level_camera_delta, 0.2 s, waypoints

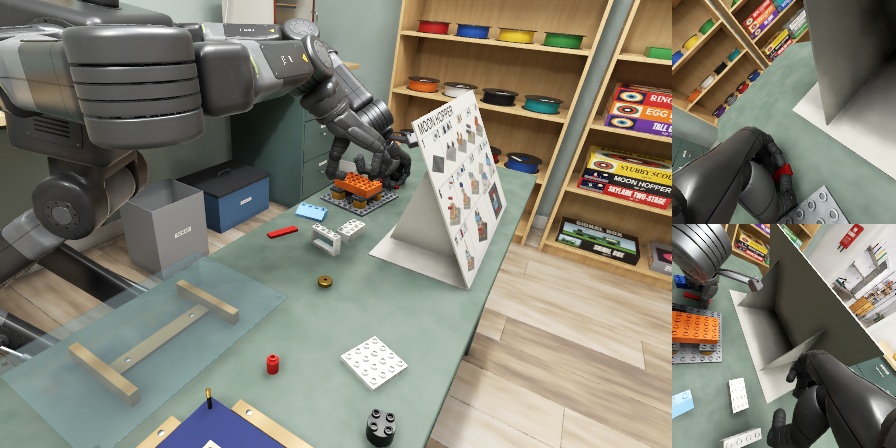R 59 276 658, 1 100 -1, 99 0 17, 24, tips 17 19 106, 16 74 108, 6 43 74, -10 40 66, -22 39 59. L 189 414 965, 0 100 0, -71 0 -71, 3, tips 18 -33 106, 18 -59 108, 6 -43 68, -10 -40 61, -21 -40 55. Base. Camera 1173, 4 49 87, 100 -8 0

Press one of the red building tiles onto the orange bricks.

R500500500500500500499t500500500i500500500m500500499r500500500l501500499 L508500497500500500497t500497498i501505498m500500498r500499498l500500498
